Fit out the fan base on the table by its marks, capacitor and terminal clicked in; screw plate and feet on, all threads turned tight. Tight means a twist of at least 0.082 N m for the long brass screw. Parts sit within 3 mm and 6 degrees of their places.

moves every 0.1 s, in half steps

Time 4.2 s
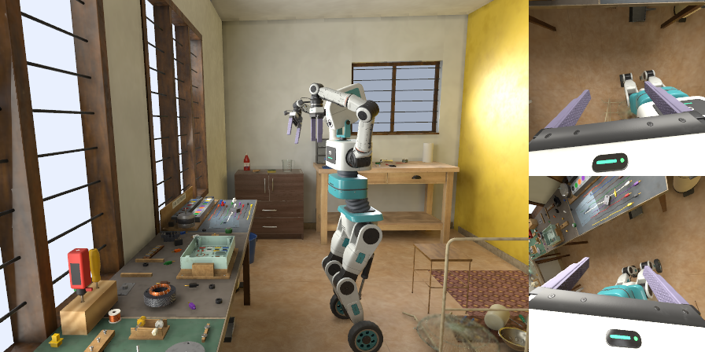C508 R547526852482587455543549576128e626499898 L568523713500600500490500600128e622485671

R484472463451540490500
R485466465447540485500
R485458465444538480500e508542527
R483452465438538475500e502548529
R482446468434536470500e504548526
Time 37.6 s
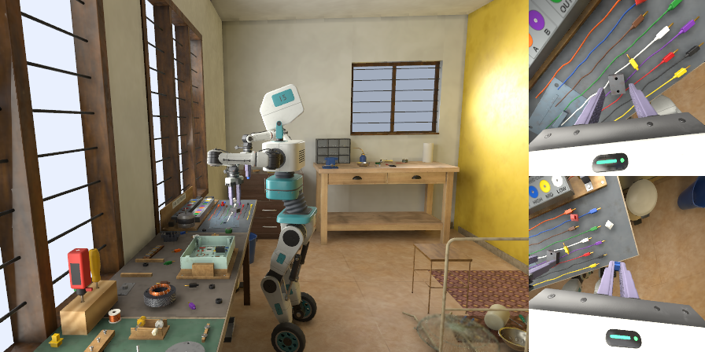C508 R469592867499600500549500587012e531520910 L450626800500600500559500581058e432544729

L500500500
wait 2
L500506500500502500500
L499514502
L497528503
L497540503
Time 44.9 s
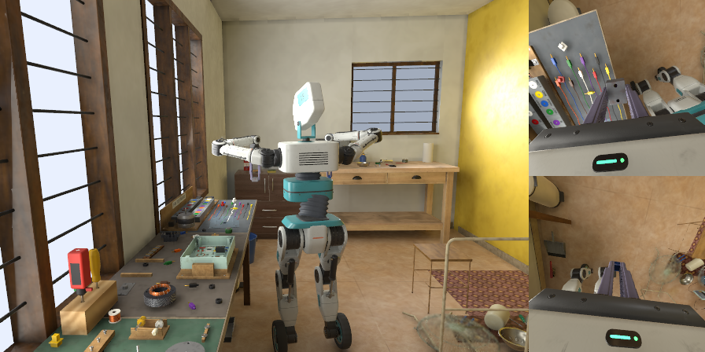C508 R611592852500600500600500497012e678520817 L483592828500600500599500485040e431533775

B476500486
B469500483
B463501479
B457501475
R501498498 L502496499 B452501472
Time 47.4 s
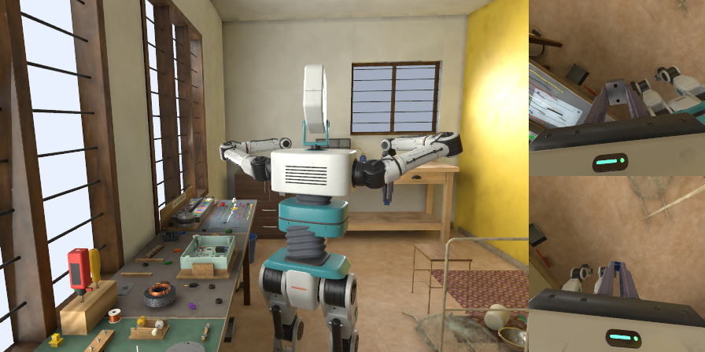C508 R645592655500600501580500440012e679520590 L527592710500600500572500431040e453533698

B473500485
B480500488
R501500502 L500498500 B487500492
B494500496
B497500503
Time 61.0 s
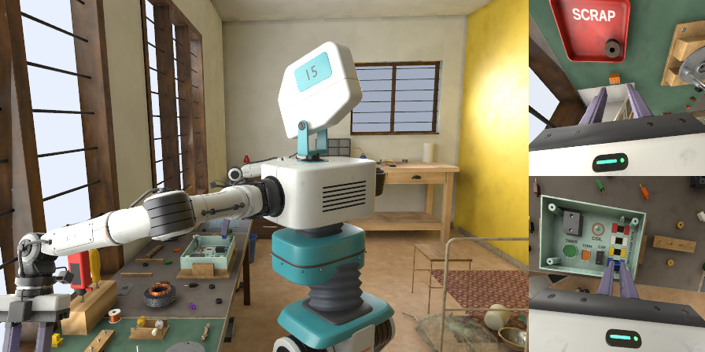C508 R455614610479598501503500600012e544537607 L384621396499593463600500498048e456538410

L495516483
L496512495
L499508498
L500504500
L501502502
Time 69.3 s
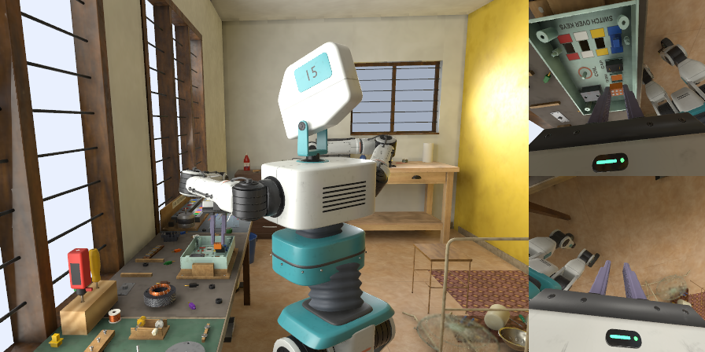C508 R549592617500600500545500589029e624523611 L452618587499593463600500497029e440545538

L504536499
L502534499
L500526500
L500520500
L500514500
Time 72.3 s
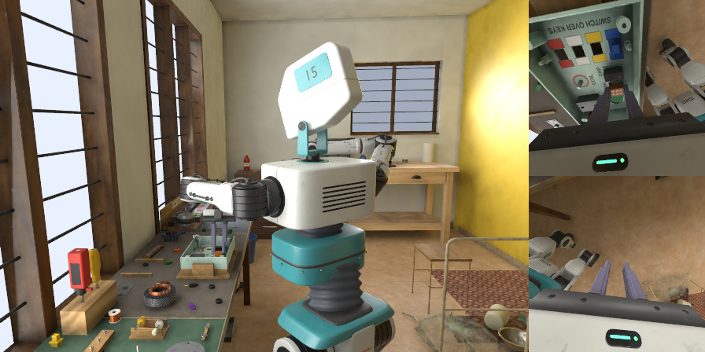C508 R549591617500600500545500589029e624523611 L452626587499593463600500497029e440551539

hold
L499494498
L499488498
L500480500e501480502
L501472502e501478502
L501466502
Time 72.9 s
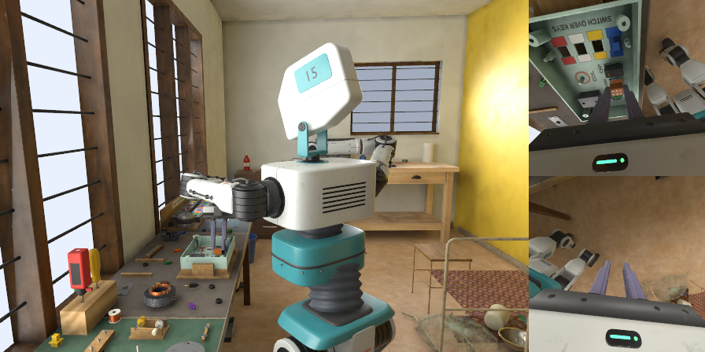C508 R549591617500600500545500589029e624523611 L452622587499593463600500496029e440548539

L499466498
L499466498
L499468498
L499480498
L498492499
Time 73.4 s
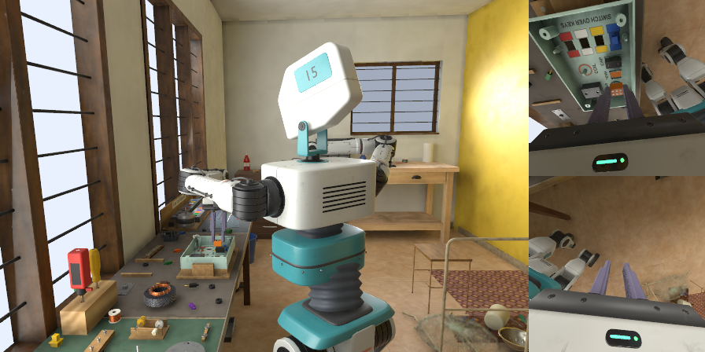C508 R549592617500600500545500589029e624523611 L452614586499593463600500497029e439544538

L498502499
L500508500
L500508500
hold
hold
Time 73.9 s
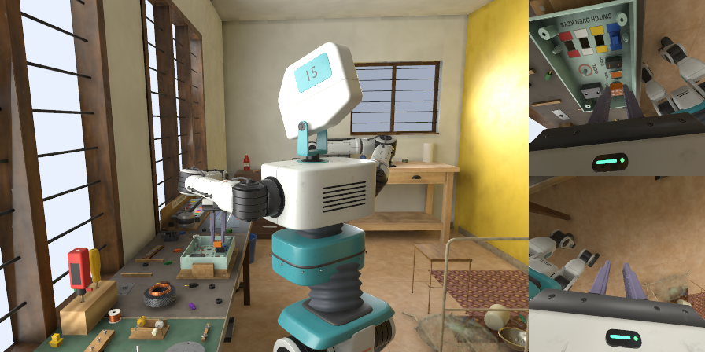C508 R549592617500600500545500589029e624523611 L452615586499593463600500496029e439544538

L501506502
L503514503
L503524503
L503534503500498500500
L502538501
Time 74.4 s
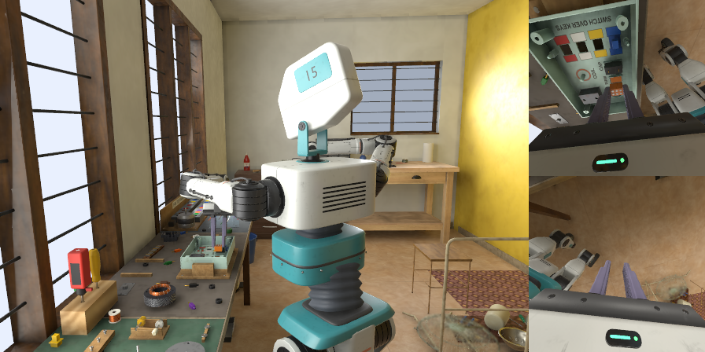C508 R549592617500600500545500589029e624523611 L452621587499593463600500497029e440547539

L500534500
L500526500
L500520500
L500516500
L499514498
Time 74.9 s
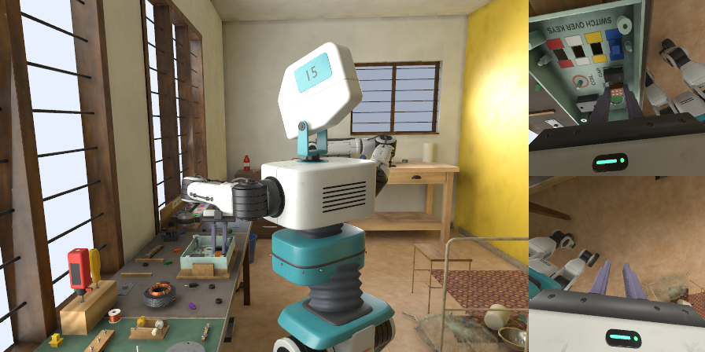C508 R549591617500600500545500589029e624523611 L452627587499593463600500497029e441551539

L499514498
L499520496
L501526496
L501530496e500506500
L501534496
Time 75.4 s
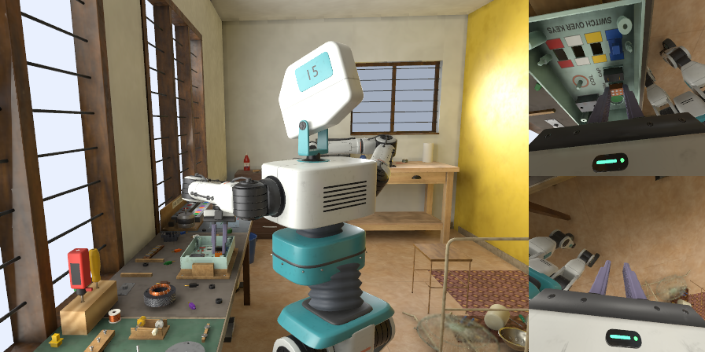C508 R550591617500600500545500589029e624523611 L452627587499593463600500498029e441551539

L500536494
hold
L500534494
L500532494
L501528496
L501522496
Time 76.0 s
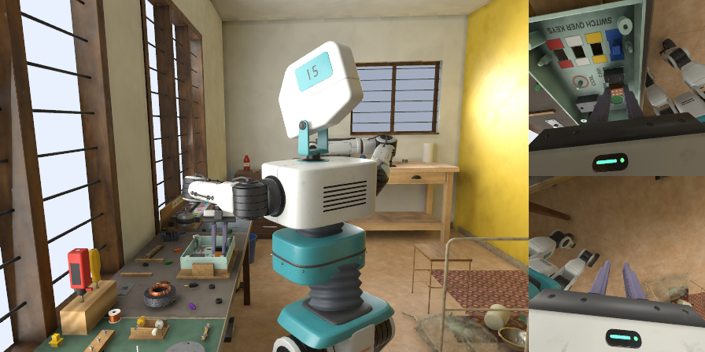C508 R550592617500600500545500589029e624523611 L452627587499593463600500498029e441551540

L501516498
L501512498
L499510498
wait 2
L501506498
L501504498
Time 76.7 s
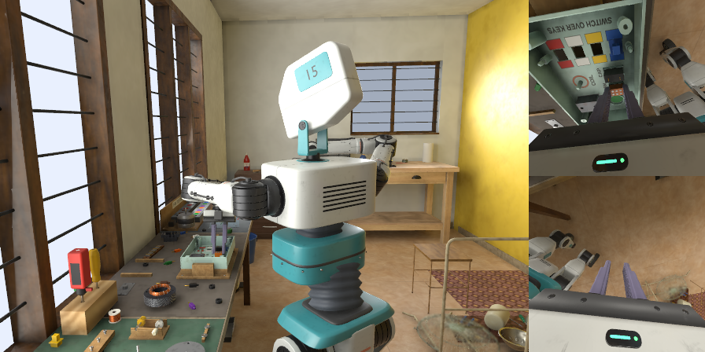C508 R549591617500600500545500589029e624523611 L452627587499593463600500498029e441550539

L501500498
L499498498
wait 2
L501498498500500500510
L501498498500502500508
hold
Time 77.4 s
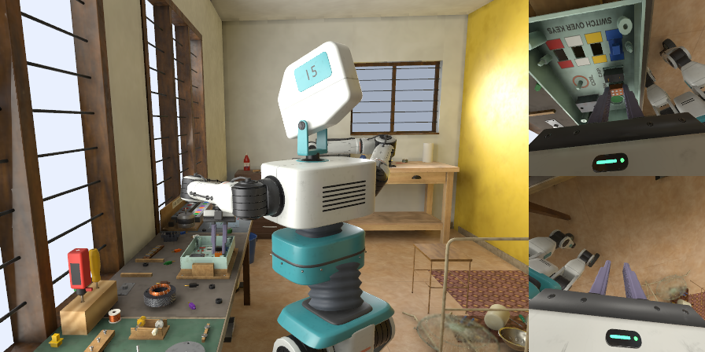C508 R549591617500600500545500589029e624523611 L452627587499593463600500497036e441550539

hold
L500498500500500500500
L499500502
L501494502
L500484500
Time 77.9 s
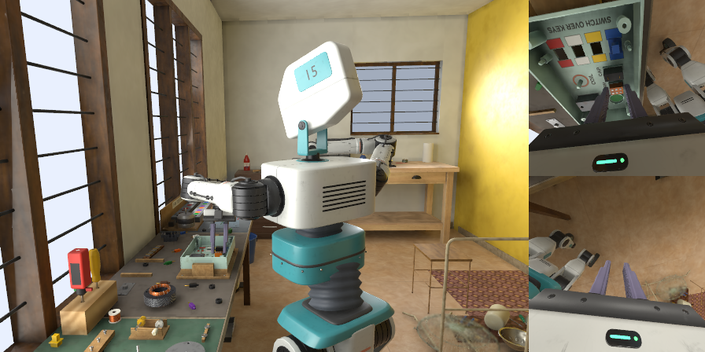C508 R549592617500600500545500589029e624523611 L452626587499593463600500497037e441550539

L499470498
L496454495
L486450481498506501493
L474458462498512499500
L459472441496518499500e454474451
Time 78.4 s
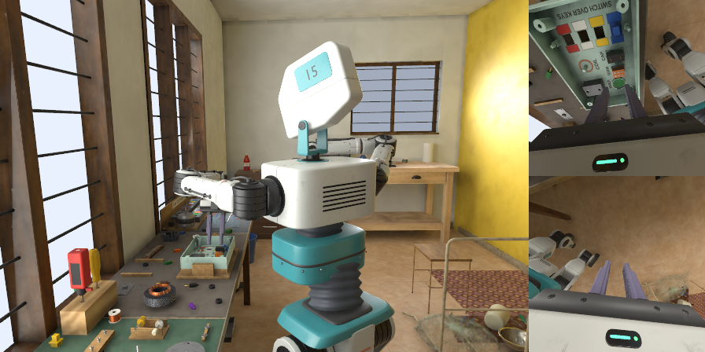C508 R549592617500600500545500589029e624523611 L448615581497593462600500491037e436545535

L447484422496524501500e446472439
L443492411496528501500e444468425
L444496406494528502500e449472422
L447498403494528502500e455480420
L449500403494528502500e460484416
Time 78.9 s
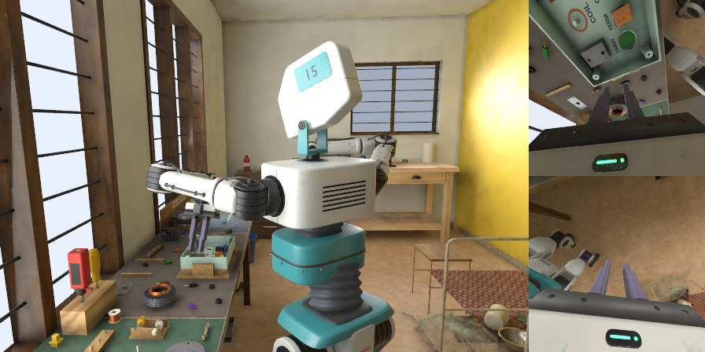C508 R549592617500600500545500589029e624523611 L433613556485591462594501465030e422537515

L451500402494528502500e465490412
L451498402495528504500
L451498402495528504500
L454498403495528504500
L454500403497528503500
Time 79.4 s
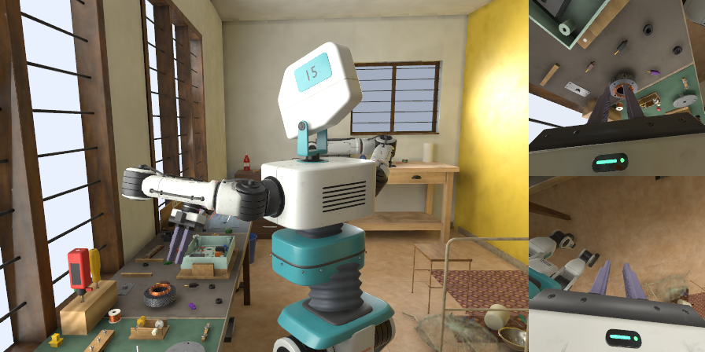C508 R549591617500600500545500589029e624523611 L420613530472589465581503441030e414536488

L454500403497528503500
L454498403495528504500
L452498404495528504500
L452500404495528504500
L454500403495528506500
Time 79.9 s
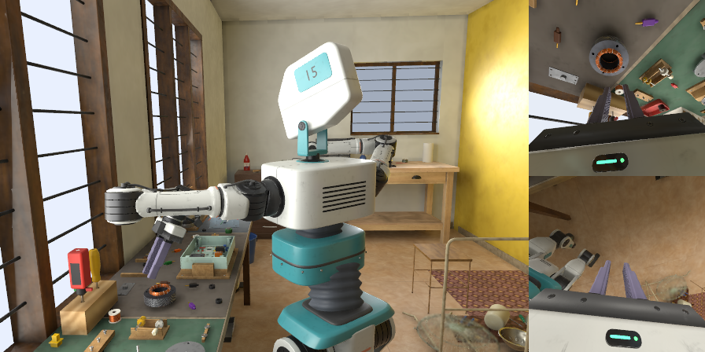C508 R549592617500600500545500589029e624523611 L408613503461587472562503422030e417543453

L454500403497528505500
L454498403497528503500
L454498403495528504500
L454500405495528504500
L454500403495528504500e621538411
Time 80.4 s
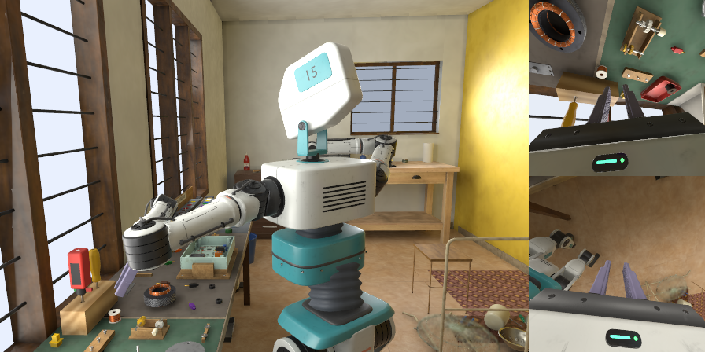C508 R549592617500600500545500589029e624523611 L395612477452586481540502408030e441556419

L454498403495528506500e624528427
L454500405497530505500e622516442
L454500405497530503500e609510458
L451502417497528503500e582502473
L444508440495528506500e546498486
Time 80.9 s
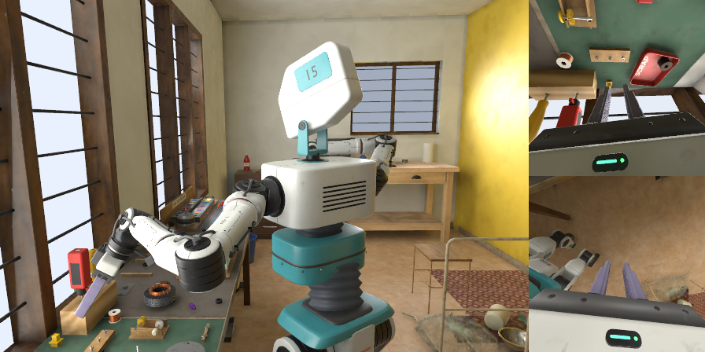C508 R549592617500600500545500589029e624523611 L382613453445584493514501401030e471561405

L435516474497528505500e506500498
L430526511499528504500e469502509
L428530532499526504500e450502515
L436528538499522504500e447502518
L451526532499516504500
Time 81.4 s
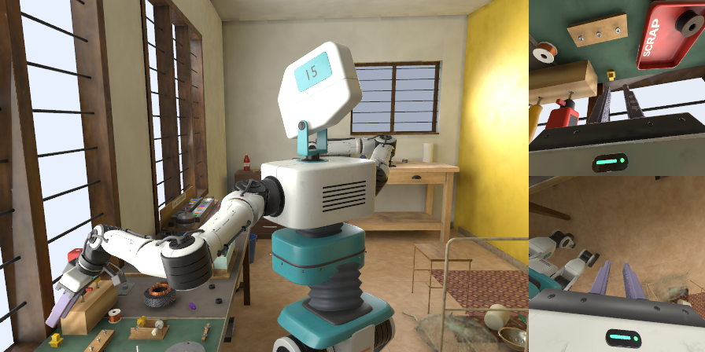C508 R549592617500600500545500589029e624523611 L364620457442581505491500400030e464561407

R500500500 L469524522501510502500
L483518513501506502500
L494512506
L501508502
hold
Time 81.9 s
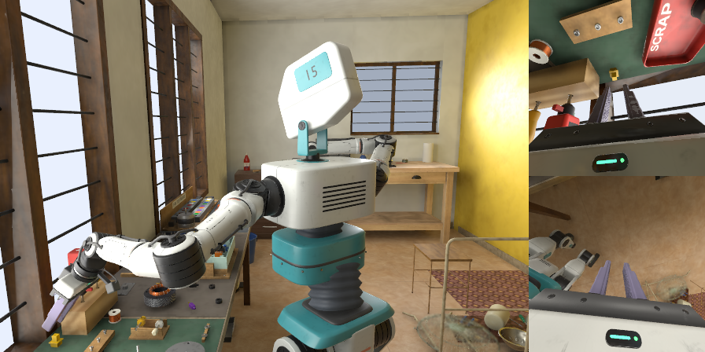C508 R549592617500600500545500589029e624523611 L361623459441581507487500401030e460561409

L501504502
L500502500
L500500500
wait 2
L501506502
L501514502
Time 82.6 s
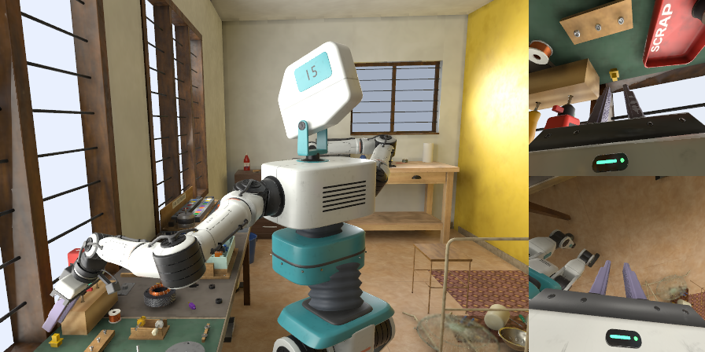C508 R549592617500600500545500589029e624523611 L361624459441581508487500401030e460561409

L501524502e497508503
L501532502e499510502
L499536502e495506504
L500534500499500498470e495506504
L500522500
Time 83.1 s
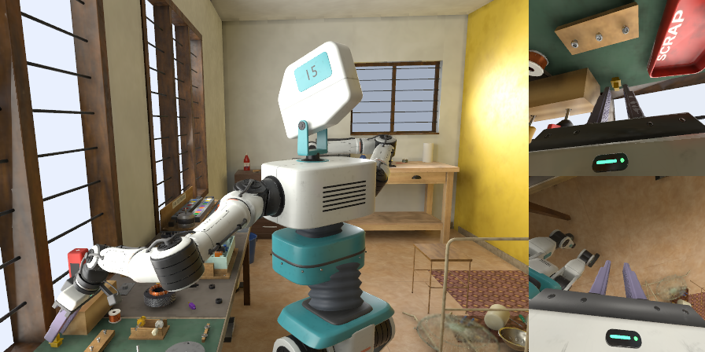C508 R549591617500600500545500589029e624523611 L361632460442581507487500401030e459562410

L500510500
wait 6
L499502498
hold
hold
L502492499
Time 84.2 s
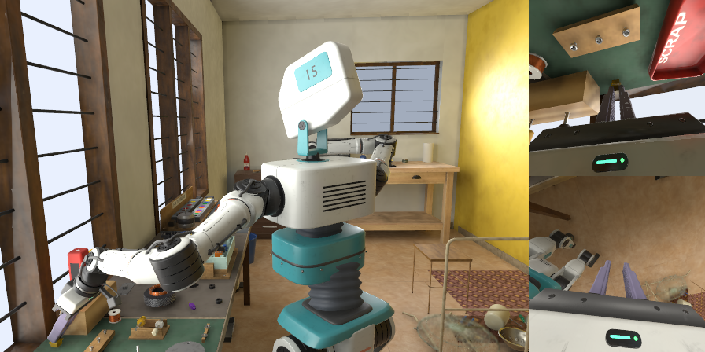C508 R549592617500600500545500589029e624523611 L361634460442581507487500401011e458563410

L504480499
L516466499501494498500
L534458496501486496500e519500492
L556458493500478492500e524502490
L572462490501470489500e524498490
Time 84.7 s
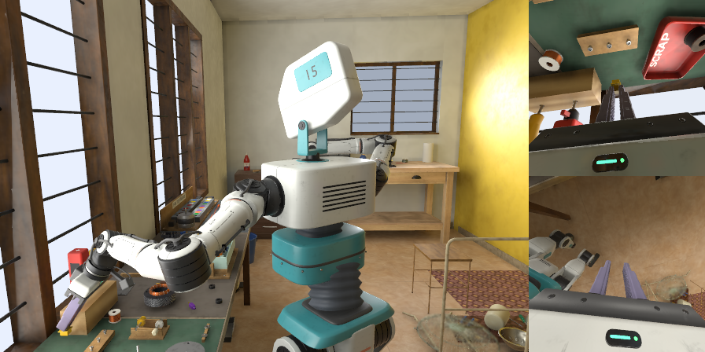C508 R549591617500600500545500589029e624523611 L371624458445584501499501400011e462562408

L583464489500466487500e522498491
L586466493500464487500e515496493
L581468506502464487500e496496501
L573472521502464485500e473500508
L562476546504466486500
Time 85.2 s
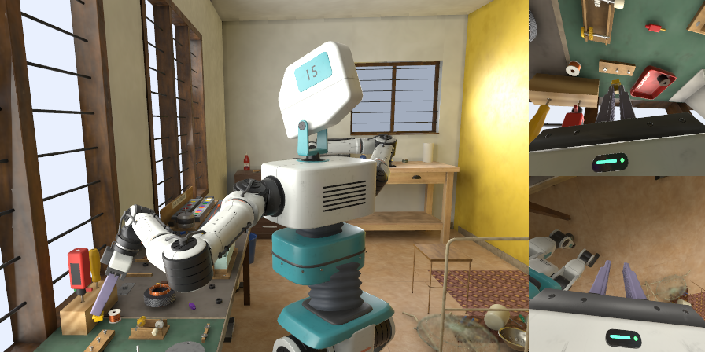C508 R549591617500600500545500589029e624523611 L392615460457589486532501405011e464561407

L551478566506466486500
L544480576507464488500
L543480579505464488500e400466556
L544482581505466488500e404452563
L544482583507464488500e414458566
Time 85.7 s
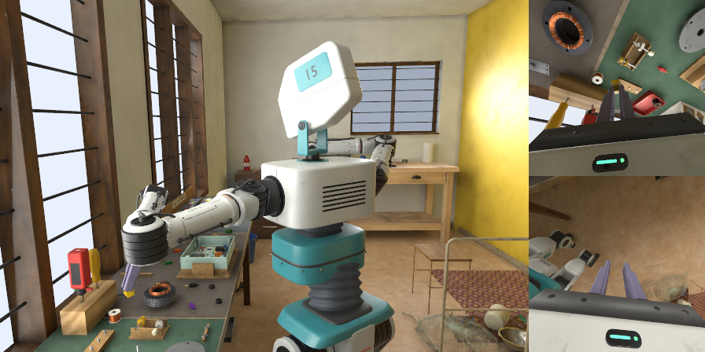C508 R549592617500600500545500589029e624523611 L403610479471593480558501419011e440554420

L544482583509464489500
L544480583512464490500
L544480583512464492500
L542480583511466495500
L542480583513466494500
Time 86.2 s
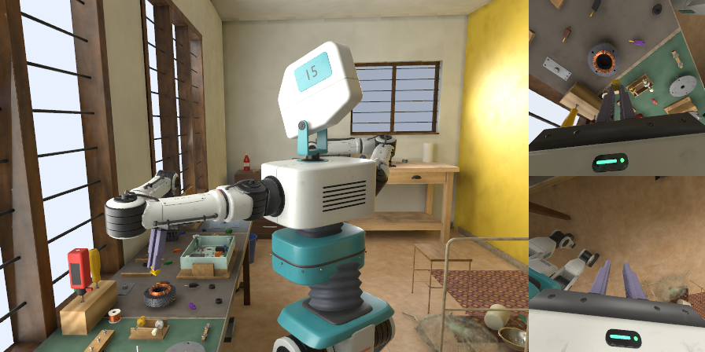C508 R549592617500600500545500589029e624523611 L416604504486597482583502445011e423547440

L542480583512464492500
L542480583512464492500
L540480584513464494500e478470563
L542480583513464494500
L544478581513466494500
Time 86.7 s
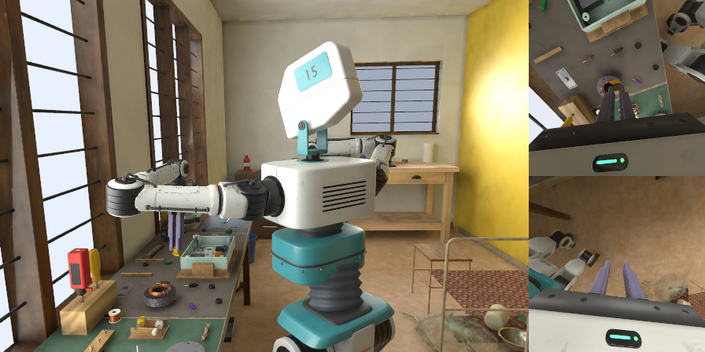C508 R549592617500600500545500589029e624523611 L426599524496599489596501473011e416539458

L548478575511466496500
L549476571512468498500
L546478561512472498500
L540480550510474497500
L529486535508482498500
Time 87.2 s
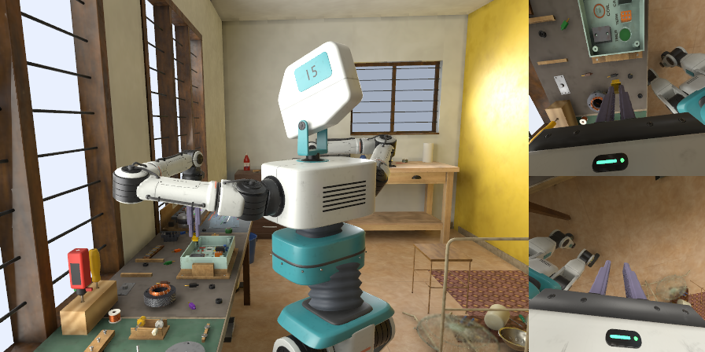C508 R549592617500600500545500589029e624523611 L439592543500600498600500502011e414534473

L517492522506490500500
L509496508502496499500
L502498501500498500500
hold
hold
hold
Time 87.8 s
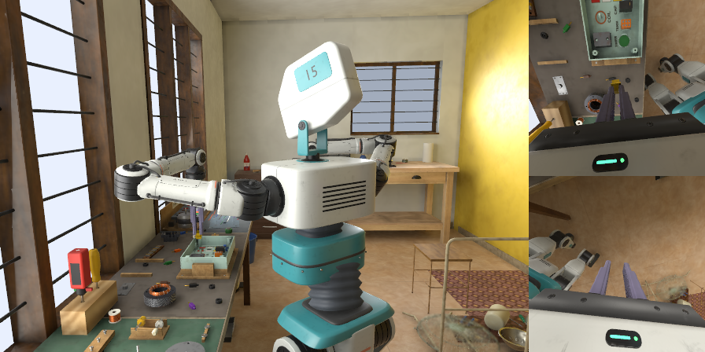C508 R549592617500600500545500589029e624523611 L441592545500600500600500506011e414534476

B502500496
B506500490
B510500482
B513500475
L501500502 B517499467
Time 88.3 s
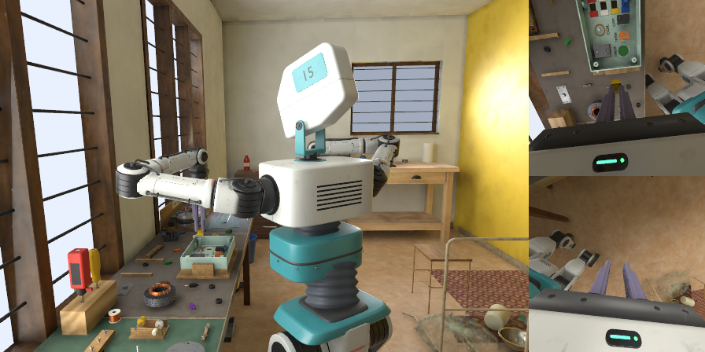C508 R554591620500600500550500587029e627523610 L441592555500600500600500499011e410534485

R502500499 L501500502 B521499461
B524499454
B527499448
B530498442
L501500502 B533498438
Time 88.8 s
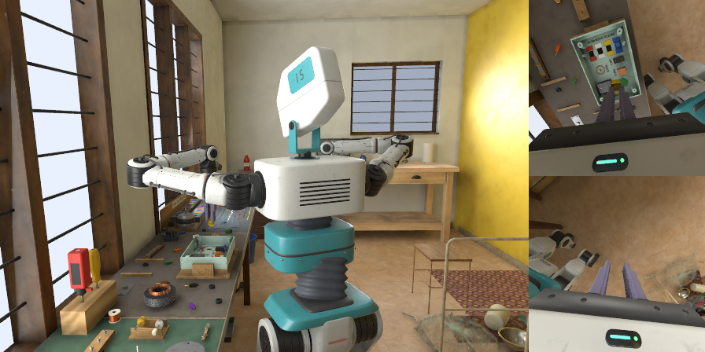C508 R570591630500600500566500575029e640523606 L447592588500600500598500480011e403533523

B536498433
B538498428
R502500499 B539497425
B541497422
B542497419
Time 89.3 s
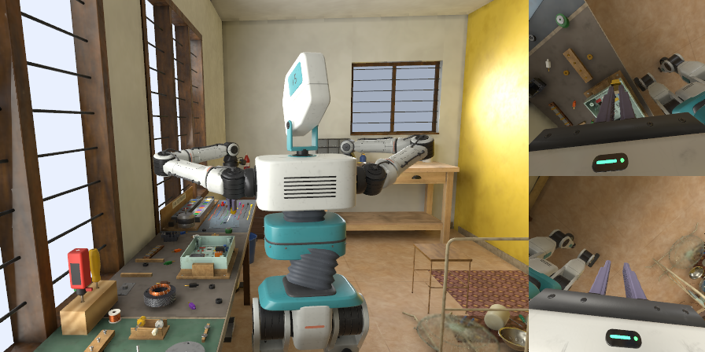C508 R596591637500600500584500554029e656523596 L466592632500600500589500454011e406533580

L502500501 B543497418
Le499494498 B543496417
B544496416
B544497416
B543497418
